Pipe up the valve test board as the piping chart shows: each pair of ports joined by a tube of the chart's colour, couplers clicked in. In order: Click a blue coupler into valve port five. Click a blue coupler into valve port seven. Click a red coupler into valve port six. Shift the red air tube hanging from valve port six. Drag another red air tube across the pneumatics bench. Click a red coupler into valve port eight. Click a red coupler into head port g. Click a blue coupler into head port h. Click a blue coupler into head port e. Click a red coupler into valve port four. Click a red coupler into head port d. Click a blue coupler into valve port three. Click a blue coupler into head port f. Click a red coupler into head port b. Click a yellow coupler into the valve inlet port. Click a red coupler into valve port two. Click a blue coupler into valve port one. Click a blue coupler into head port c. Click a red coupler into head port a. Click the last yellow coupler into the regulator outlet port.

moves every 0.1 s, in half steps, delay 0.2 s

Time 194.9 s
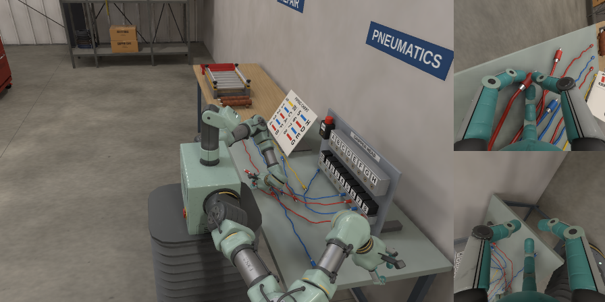C531 R612696419560579513423561484032t500476646i521512647m480512647e531673364 L541774620463563568470423556012t500511646i513494645m485494645e535692627

L498482501i484507491
L498468501
L496458501t500495497i485503492m516505491
L498450501t500494496i485505492m515505492
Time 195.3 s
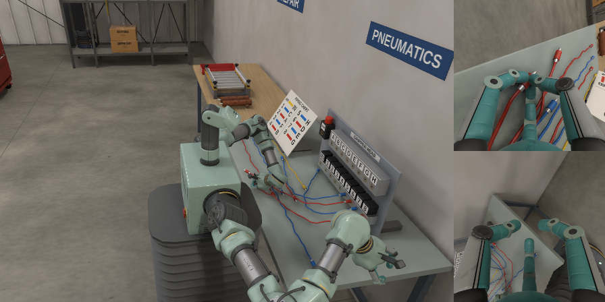C531 R612696419560579513423561484032t500476646i521512647m480512647e531673364 L541772620463563568470423556004t500505643i511497644m487496644e535690627

L496450501
L498462501
hold
hold
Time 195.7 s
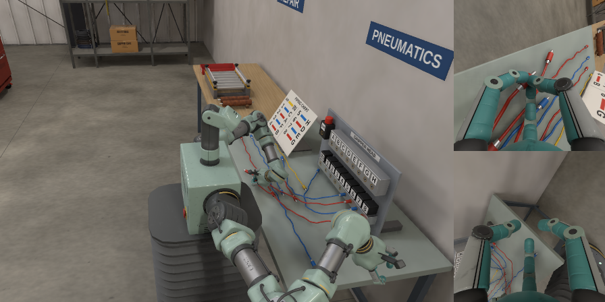C531 R612696419560579513423561484032t500476646i521512647m480512647e531673364 L541765620463564568470423556004t500504642i511497644m487496644e534685629

hold
hold
hold
hold
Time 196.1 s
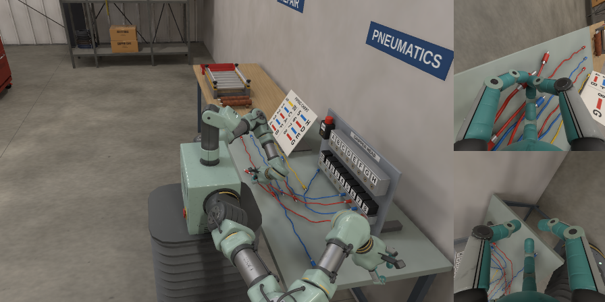C531 R612696419560579513423561484032t500476646i521512647m480512647e531673364 L541764620463563568470423556003t500504642i511497644m487496644e533684629

hold
Li485505491
L498506499
L498526499
L498542501
L498550501
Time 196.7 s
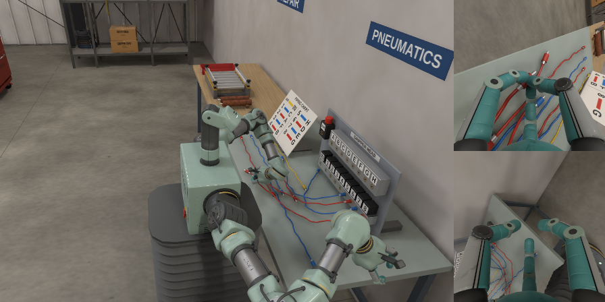C531 R612696419560579513423561484032t500476646i521512647m480512647e531673364 L541765620463563568470423556003t500504642i511497644m487496644e534685628

L498542501t500497498i487504492m513504493
L498526499t500505501i495500497m506500497
Lt500515504i505494501m496495501
Lt500518505i509491503m492492503
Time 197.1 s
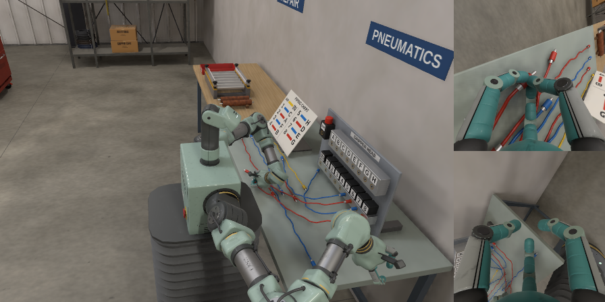C531 R612696419560579513423561484032t500476646i521512647m480512647e531673364 L541771620463563568470423556003t500504642i511497644m487496644e534690627

Lt500514503i510491503m491492503
L498500501
Li503498500m498498500
hold
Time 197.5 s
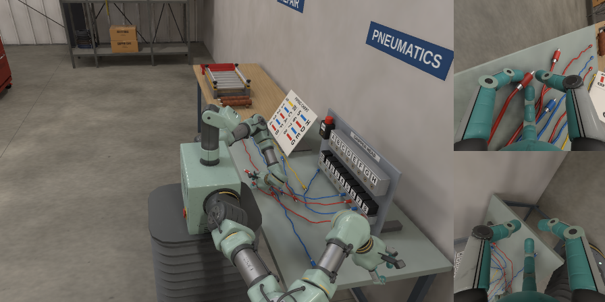C531 R612696419560579513423561484032t500476646i521512647m480512647e531673364 L541772620463563568470423556029t500522646i520489646m480489646e535691627

L498492501
L498476501i500500501m500500501
L506456487
L521442458
L530442442
